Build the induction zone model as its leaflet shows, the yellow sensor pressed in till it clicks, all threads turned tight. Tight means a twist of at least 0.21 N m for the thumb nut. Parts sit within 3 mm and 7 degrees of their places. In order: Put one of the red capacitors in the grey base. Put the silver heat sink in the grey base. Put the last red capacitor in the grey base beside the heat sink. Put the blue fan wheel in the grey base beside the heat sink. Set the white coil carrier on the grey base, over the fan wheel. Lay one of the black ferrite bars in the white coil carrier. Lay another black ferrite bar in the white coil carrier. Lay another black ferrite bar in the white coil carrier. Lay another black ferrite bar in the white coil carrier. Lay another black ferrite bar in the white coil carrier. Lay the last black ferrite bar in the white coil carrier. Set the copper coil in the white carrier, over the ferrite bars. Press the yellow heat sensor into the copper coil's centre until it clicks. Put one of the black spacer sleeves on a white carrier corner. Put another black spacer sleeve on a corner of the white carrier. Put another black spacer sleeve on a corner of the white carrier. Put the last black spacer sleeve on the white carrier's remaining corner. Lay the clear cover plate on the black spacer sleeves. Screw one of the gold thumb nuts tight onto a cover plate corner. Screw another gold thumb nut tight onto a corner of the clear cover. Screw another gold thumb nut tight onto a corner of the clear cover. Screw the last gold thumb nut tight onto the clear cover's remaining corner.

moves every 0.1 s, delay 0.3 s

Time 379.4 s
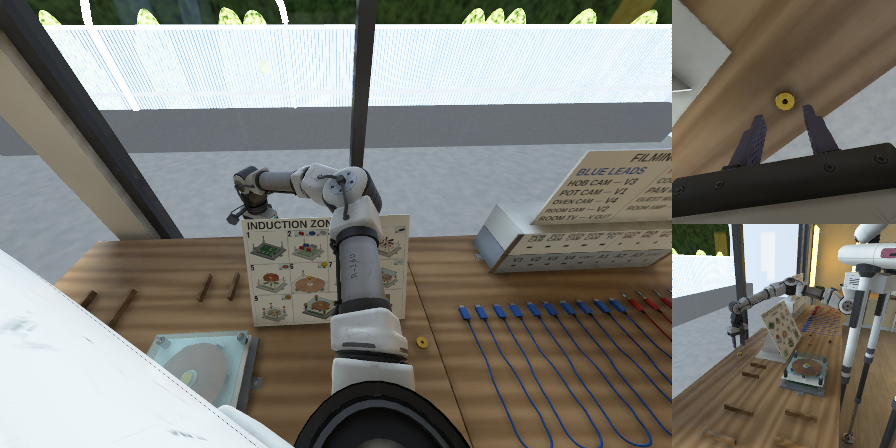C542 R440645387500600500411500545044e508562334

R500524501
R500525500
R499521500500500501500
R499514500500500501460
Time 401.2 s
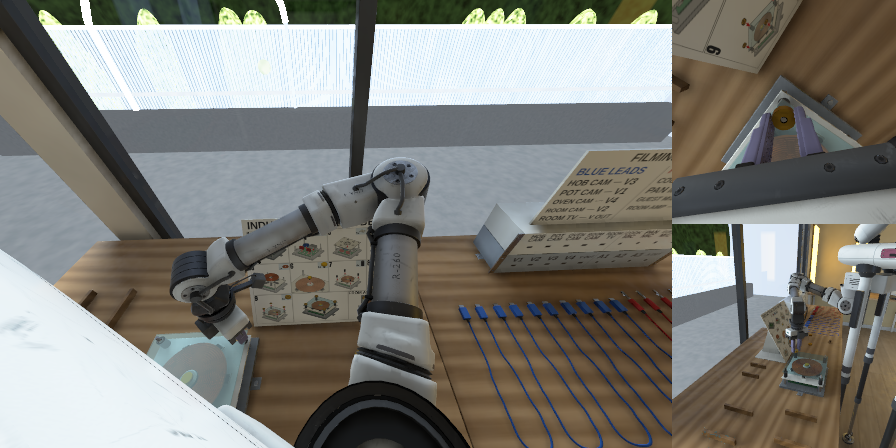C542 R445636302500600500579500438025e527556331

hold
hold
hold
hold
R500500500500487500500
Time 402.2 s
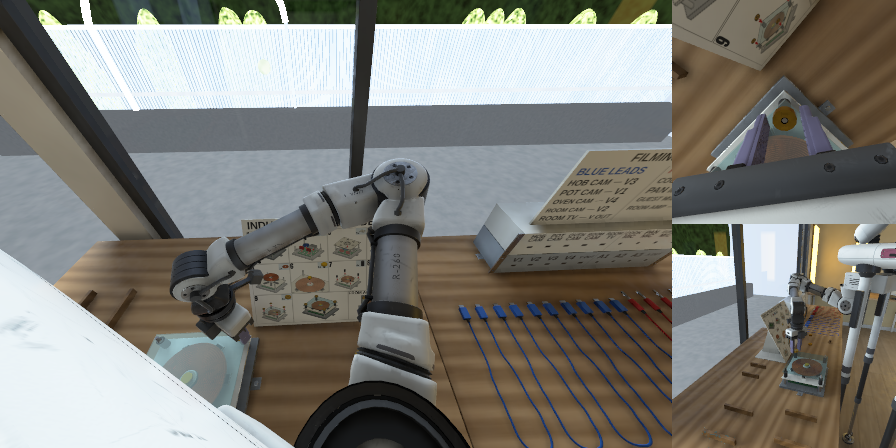C542 R445636303500600500595500468037e528558331

R500500500499442500500
R500500500499442501500
R500500499500442501500
R500500500500442500500
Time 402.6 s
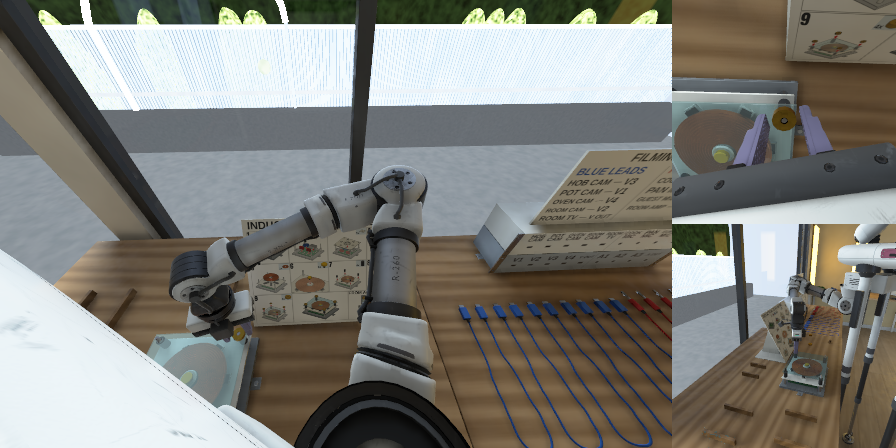C542 R445636303500600500586500551037e528561332

R500500500500442500500
R500500500499442500500
R500500500499442500500e502511502
R500500500499443501500
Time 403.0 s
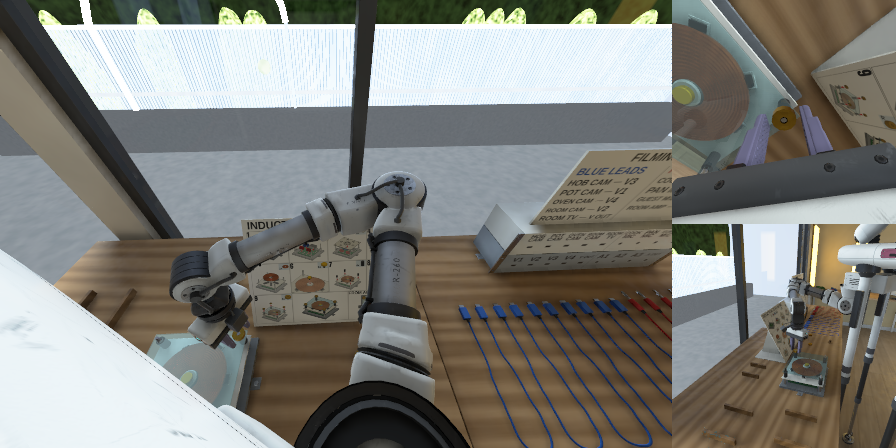C542 R445636303500600500518500598037e528564333

R500501500500443501500
R500500500500442500500
R500500500500442500500
R500500500499442500500
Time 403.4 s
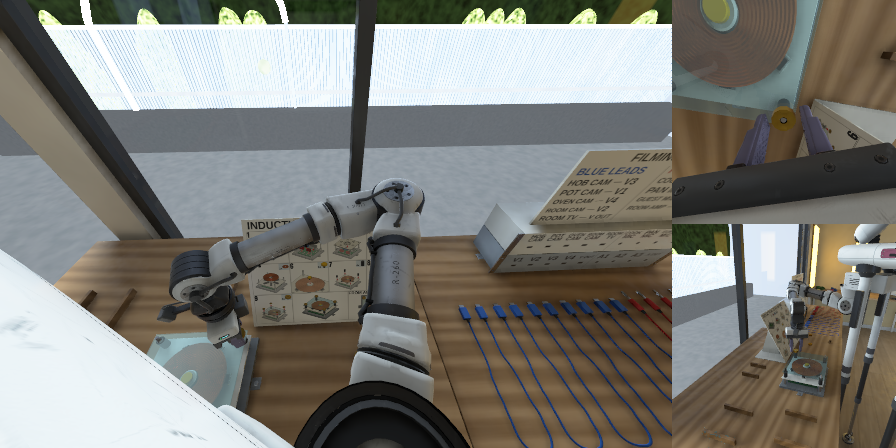C542 R445636302500600500438500578037e529568333

R500500500499442500500
R500500500500442500500
R500500500500442500500
R500500500499442500500
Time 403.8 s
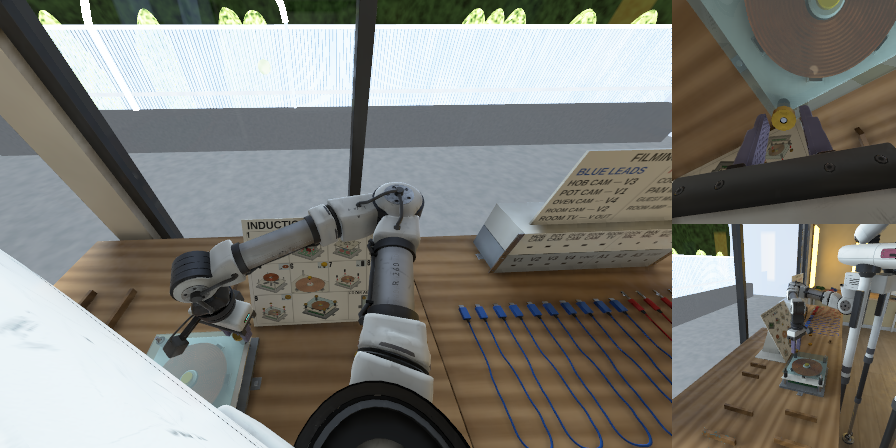C542 R445636302500600500400500504037e529570333

R500500500499455500485
R500500500500478500500
hold
hold
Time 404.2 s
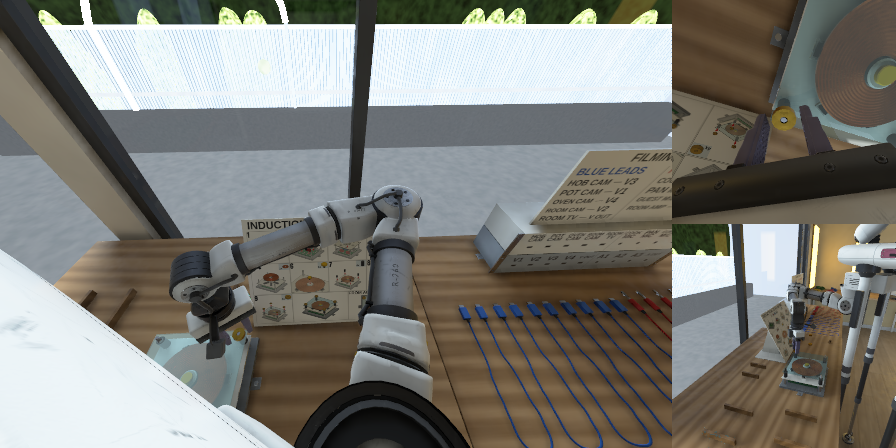C542 R445636302500600500431500428037e529572333

hold
hold
R500500500500513500495
R500500500500536500500e501501500
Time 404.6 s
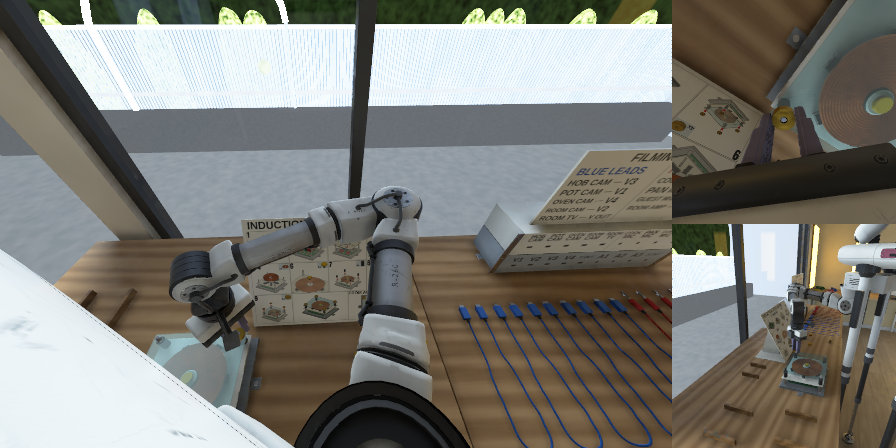C542 R445636302500600500439500421026e529572334

R500500500500553500500
R500500500501559500500
R500500500501560500500
R500500500501559499500
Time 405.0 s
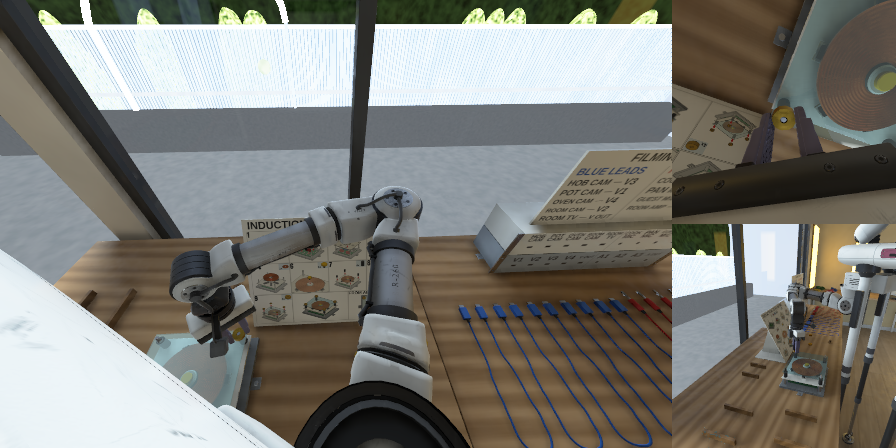C542 R445636302500600500410500456025e529571333

R500500500500559499500
R500500500500560500500e499498499
R500500500501560500500
R500500500501559499500
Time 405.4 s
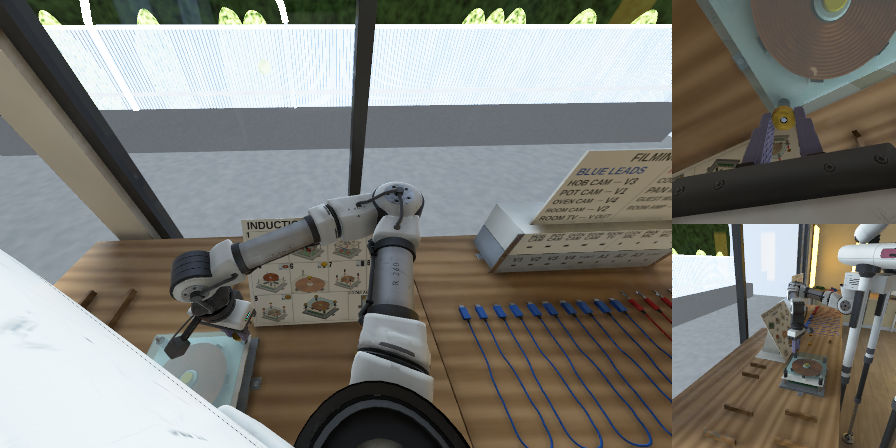C542 R445636302500600500409500541025e529568333

R500501500501559499500
R500501500500560500500
R500500500500560500500
R500500500501559499500
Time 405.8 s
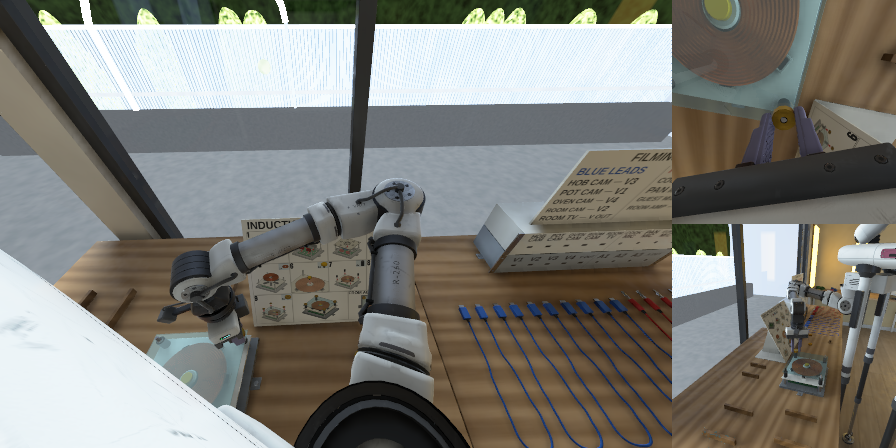C542 R445636302500600500474500596025e529566333

R500500500501551499500e498496500
R500500501501537499500
R500500501501526500500
R500500501501522500500
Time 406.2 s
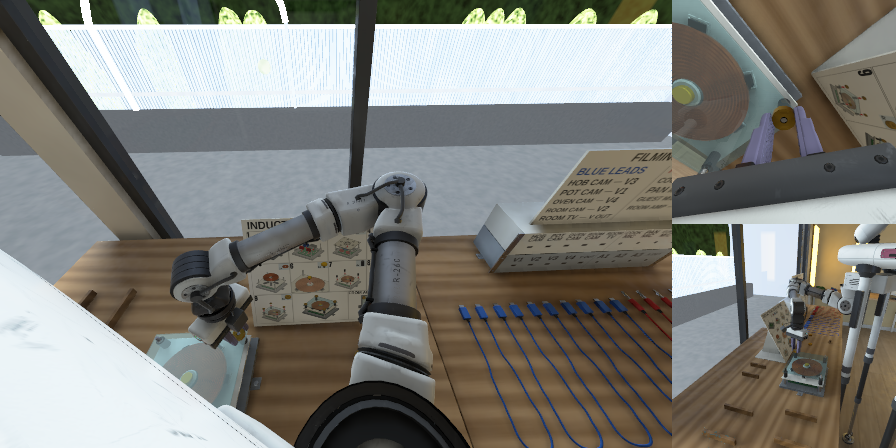C542 R445636302500600500554500584025e528563332

R500500501501522500500
R500500501501522500500
R500500501501522499500
R500500501500522499500
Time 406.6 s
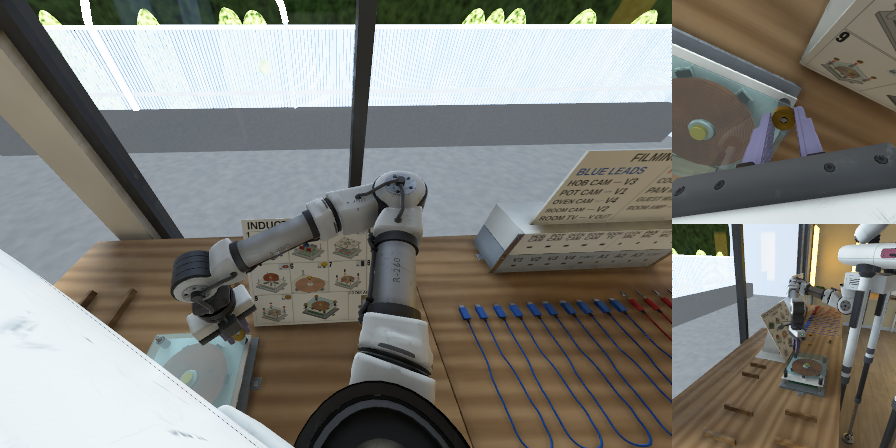C542 R445636302500600500580500560025e528562332

R500500501500522499500
R500500501501522500500
R500500501501519500500
R500500500500497500500
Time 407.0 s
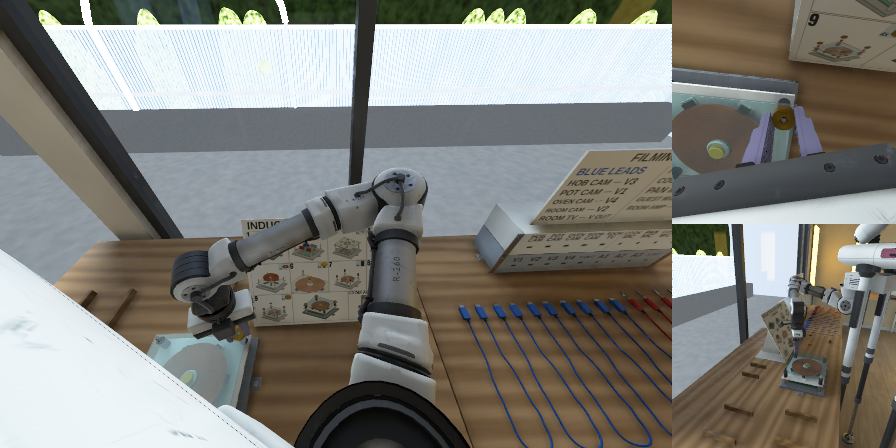C542 R445636302500600499595500531025e528561332

hold
hold
hold
hold
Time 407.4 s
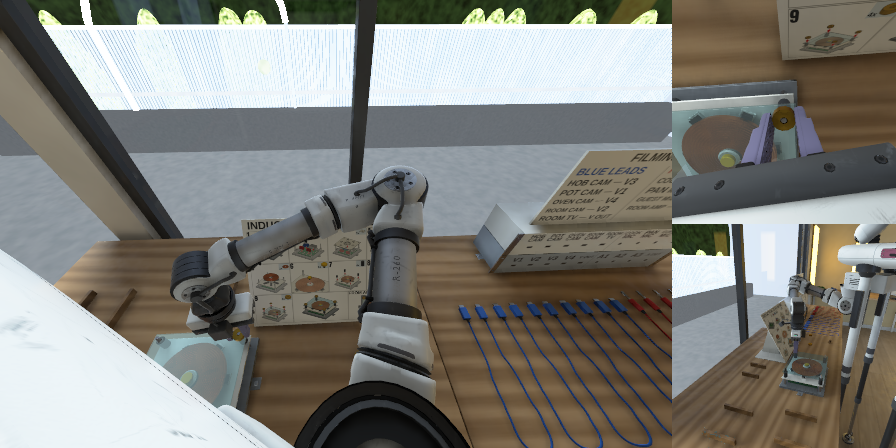C542 R445636302500600500597500525026e528560332

R500500500500508500500
R500500500500515500500
R500500500500512500500
hold
hold
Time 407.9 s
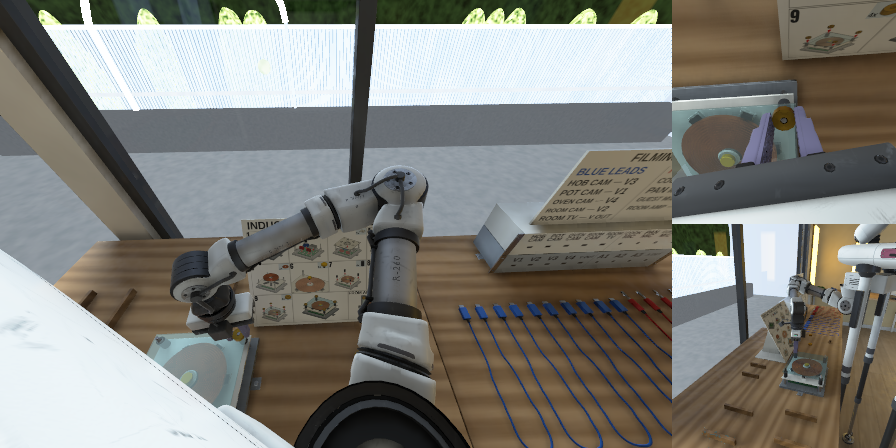C542 R445636302500600500599500516026e528560332

R500500500500502500512
hold
hold
hold
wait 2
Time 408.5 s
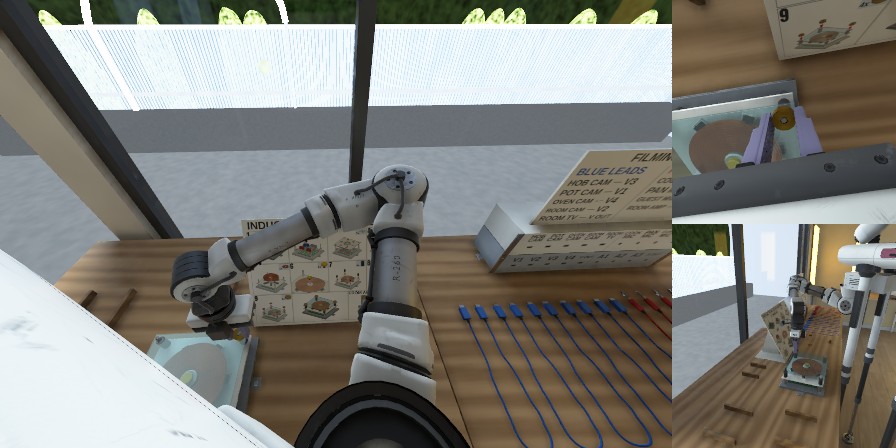C542 R445636302500600500599500512025e528560332

R500499500500500500507
R502493501500499500500
R506487502500497500500
R521487507500490500500
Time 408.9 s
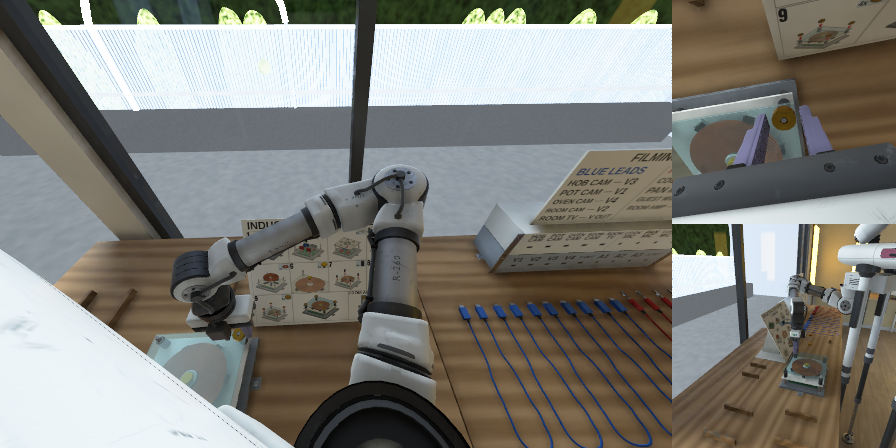C542 R445636302500600500599500511044e528559332

R536491512500481500500
R547493515499476500500
R550492516499474500500
R551492517500474500500
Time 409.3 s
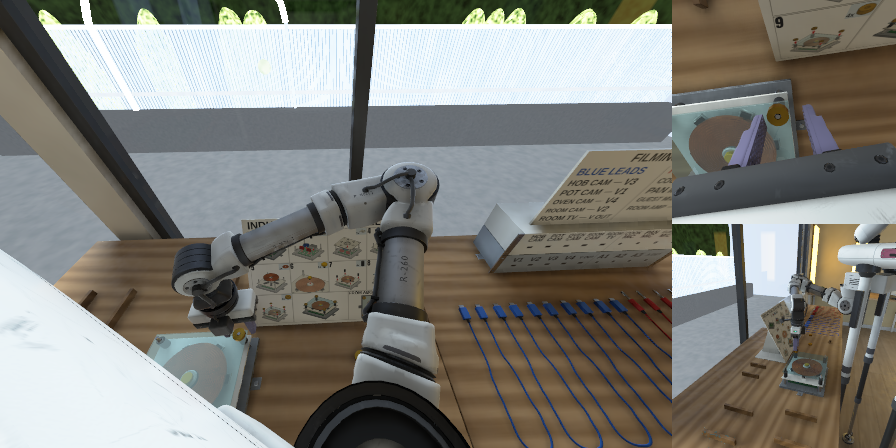C542 R451632305500600500598500522045e539558328

R551493517500474500500e556511463
R551493517500473500500e552513460
R551493516500473500500e547513457
R553496513500472500500
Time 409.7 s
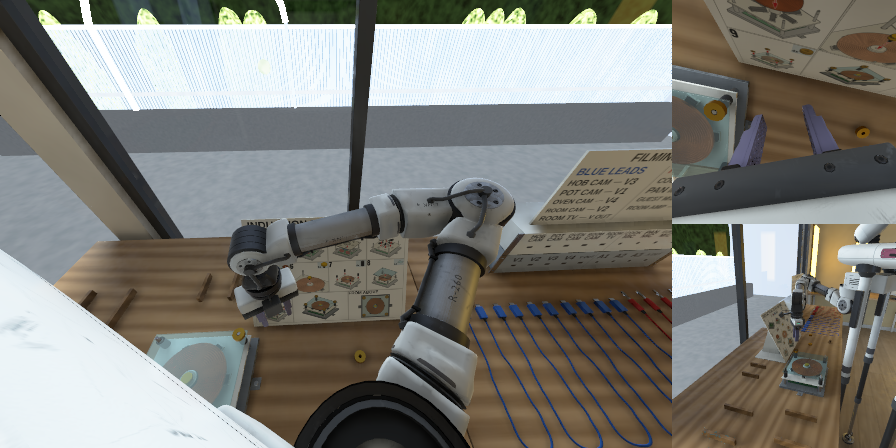C542 R472628312500600500582500557045e565561314

R554500509500471500500
R553505503500471500500
R553509498500472500500
R552513493500472500500
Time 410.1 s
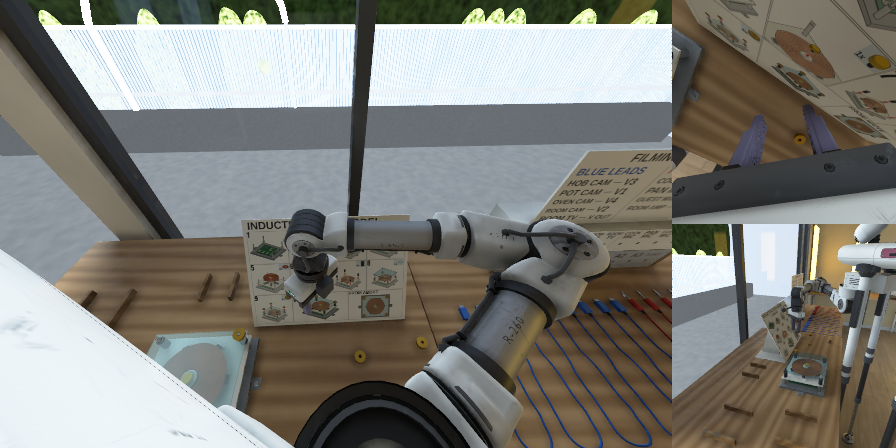C542 R498626319499600500549500587045e585568294

R551515489500472500500
R549517487500473500500
R549518486500473499500
R549517485500473499500
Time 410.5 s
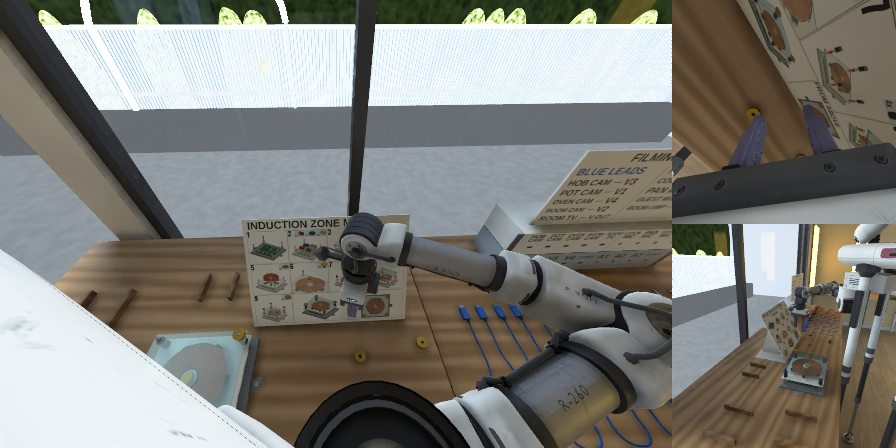C542 R518631317499600500515500599045e597576268

R549517486500474500500
R547517487500475500500
R542515488500477500500e494509456
R532511491500482500500
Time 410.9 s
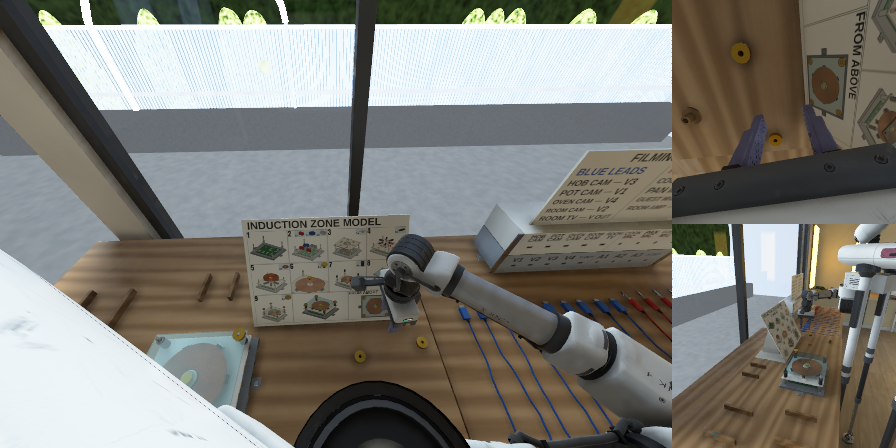C542 R539638311500600500475500597045e600581241

R521507494500488500500
R511504497500494499500
hold
R500500500
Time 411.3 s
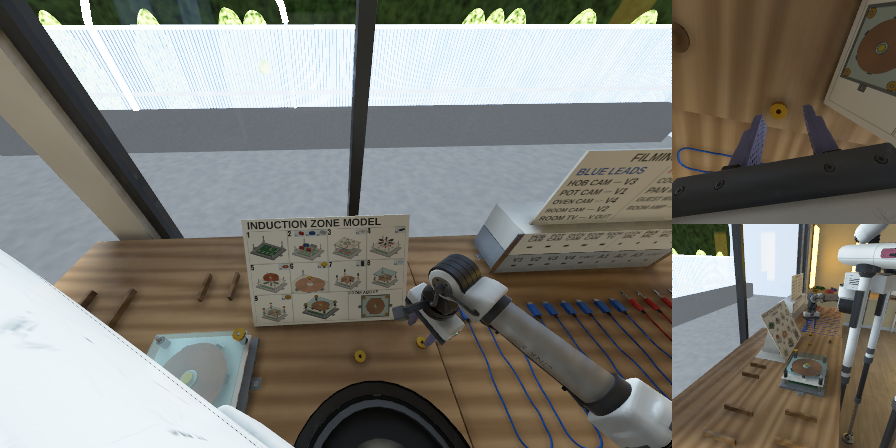C542 R555644306500600500448500585045e598584226

hold
R500501500
R500506500
R501512500
R502520501
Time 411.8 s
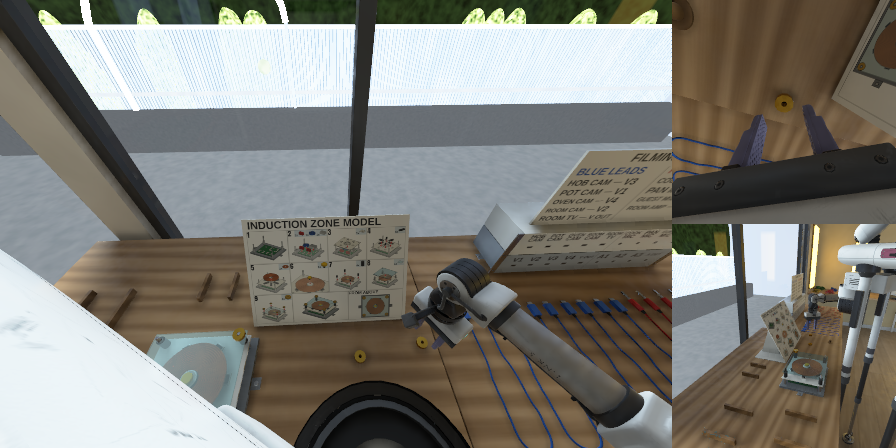C542 R557645306501600500445501584045e598583226

R502526500
R501523500
R501516500500500500460
R500509500500500500460
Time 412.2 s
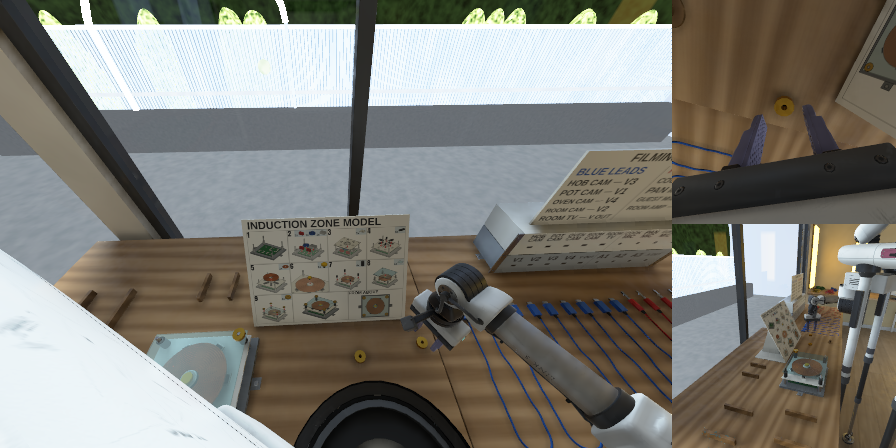C542 R558651306500600500445501584045e597587226

R500503500501500500460
hold
R500500499500500500470
R500500500
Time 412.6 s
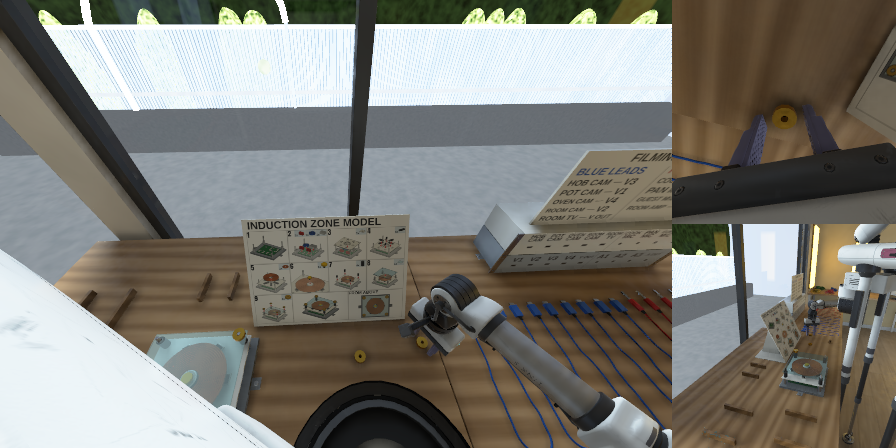C542 R558657306500600500445500584030e597589226

hold
hold
hold
hold
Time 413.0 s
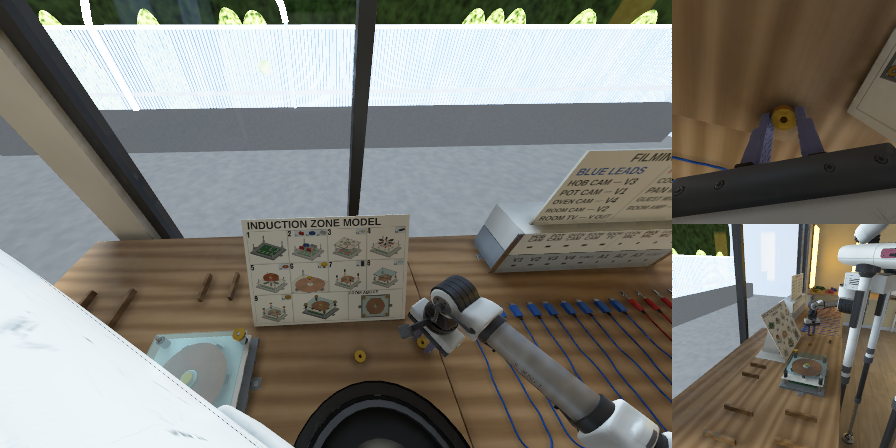C542 R558657306500600500445500584027e597589226

hold
R498492501500499500500
R494484502500497500500e501496506
R480480508500491500500
R465480514500485501500
R456480518500482500500
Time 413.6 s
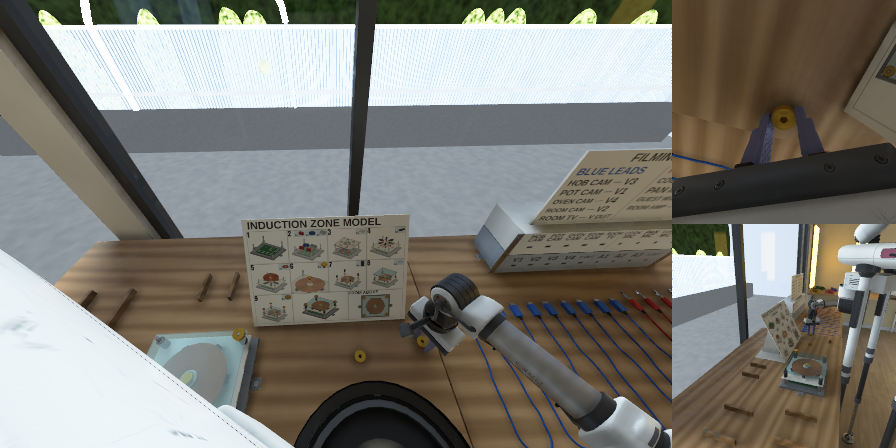C542 R557654306501600500444500583027e597588226

R453479519500480500500
R452478519500480500500e500492562
R452478518500480501500e494493563
R451478517500479501500e489492564
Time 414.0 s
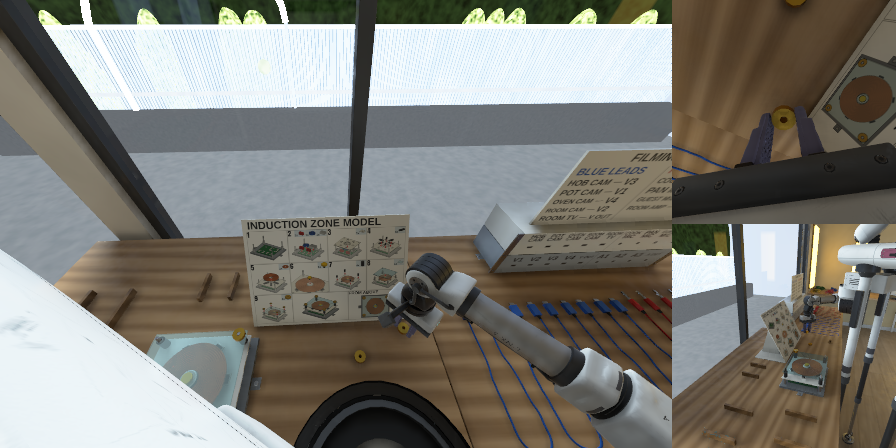C542 R537644314501600500422500563027e600584247

R450479514500478500500e485491564
R448481509500478500500
R447483505500478501500
R446486499500477501500
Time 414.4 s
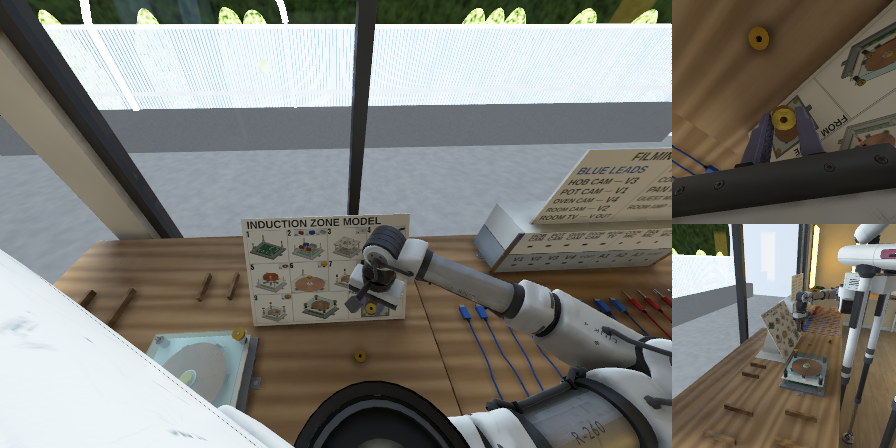C542 R518635320501600500408501539027e595580274

R446488493500477500500
R447490487500477500500
R448492482500478501500
R449495477500478501500
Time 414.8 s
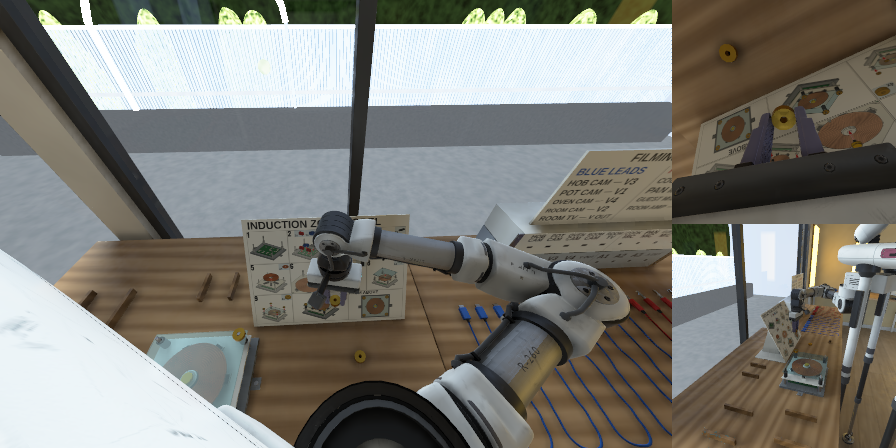C542 R495629320501600500400501506027e582576299

R451498474500479500500
R452499471500480500500
R453500469499480501500
R453500469499479501500
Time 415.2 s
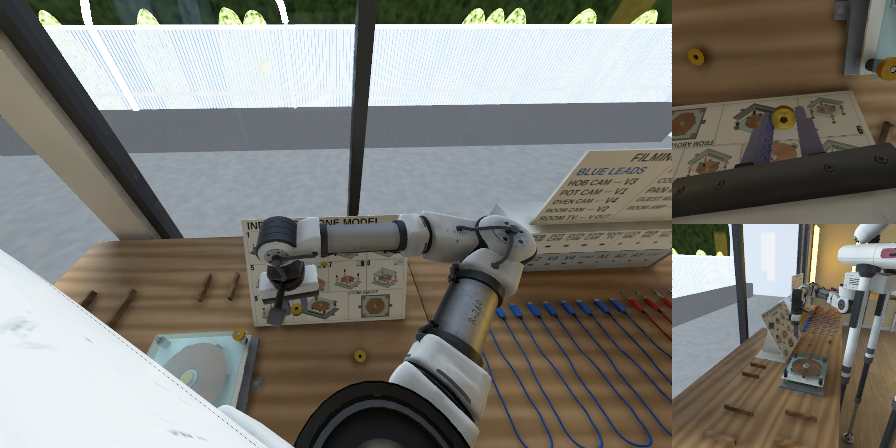C542 R473627310501600500403501474027e562573319

R453500469500479500500
R452500469500480500500
R452500469500480501500
R453500470500480501500
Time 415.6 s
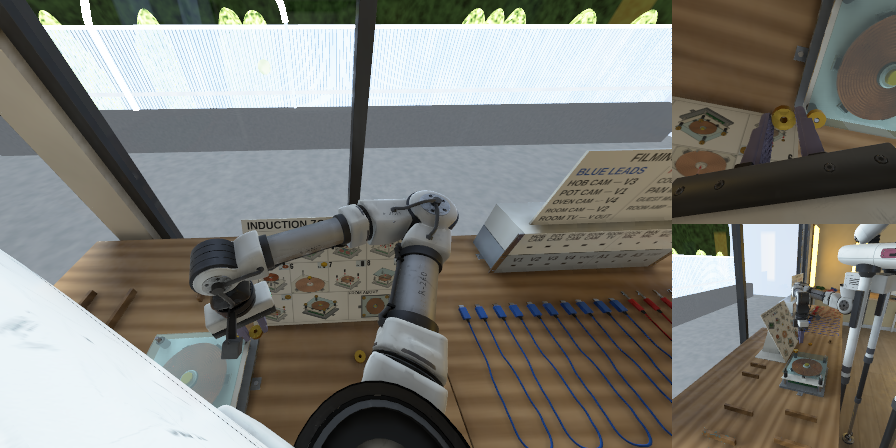C542 R452627297501600500416501446027e535570332

R453500470500480501500
R453500469499480500500e434503497
R453499469499480500500e436503492
R453500469500480501500e438503487
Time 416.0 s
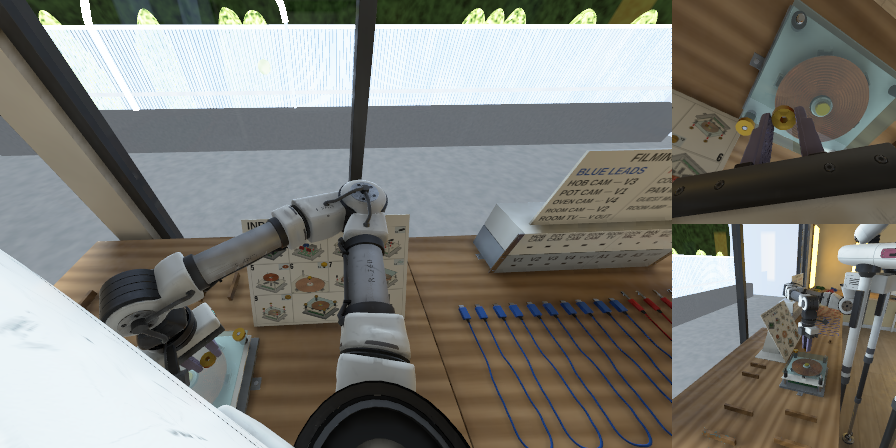C542 R432627283500600500436501423027e505569335

R453500469500480501500
R455500471500481501500
R459500474500483501500
R472504482500488501500
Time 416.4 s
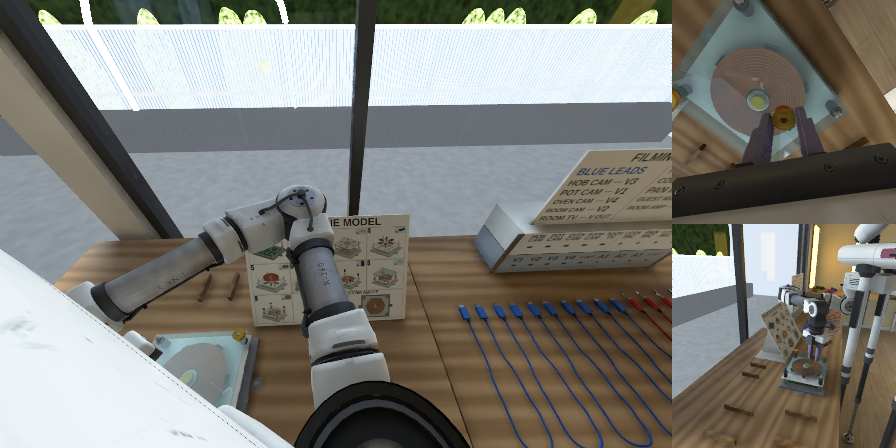C542 R412627270501600500461500408027e478570330

R485508491500493501500
R494507498
hold
R500500500
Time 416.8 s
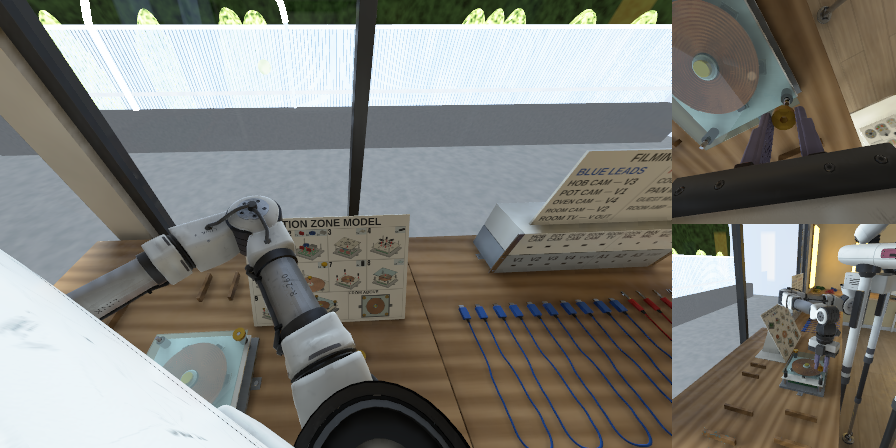C542 R399629261500600500479500402027e464571323

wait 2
R501502500
R503504499
R503505499
R503504499
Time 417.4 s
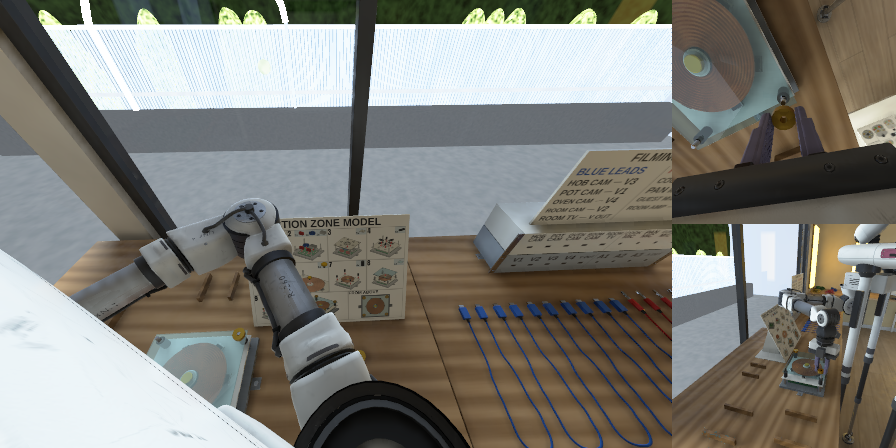C542 R399629261500600500480500402027e464572323

R503505499
R503505500
R502505500
R501504500
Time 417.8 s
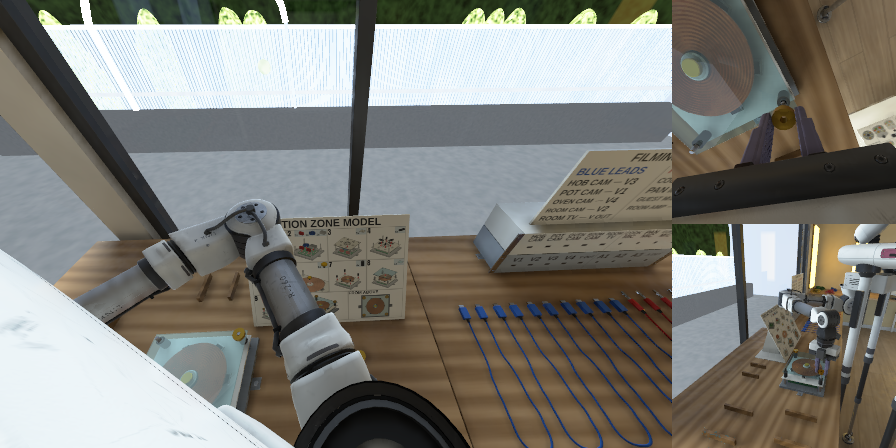C542 R400632261500600500480500402027e464573324

R500504500
R500504500
R500505500
R500506500
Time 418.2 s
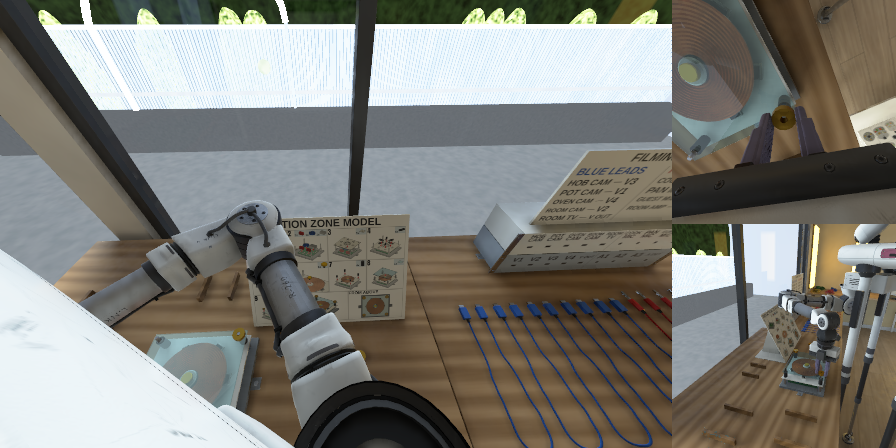C542 R401634261500600500480500402027e465574324

R500506500
R500505500
R500500500
hold
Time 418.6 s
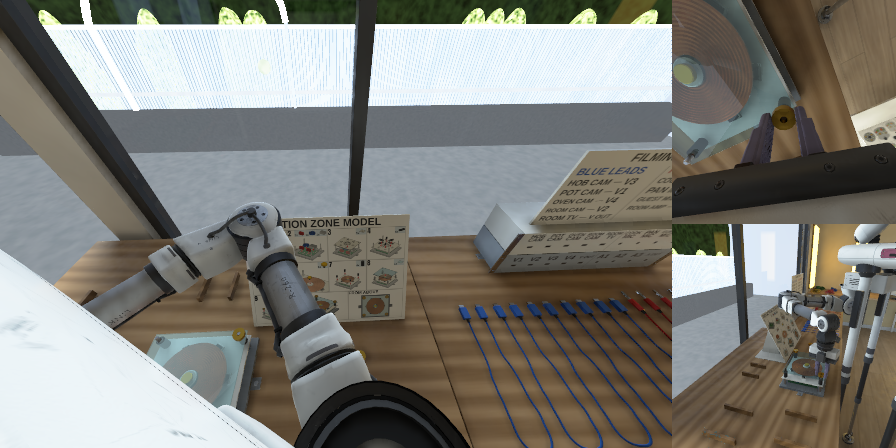C542 R401635261500600500480500402027e464575324

hold
hold
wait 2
R500500500500524500504
R500500500500548500500
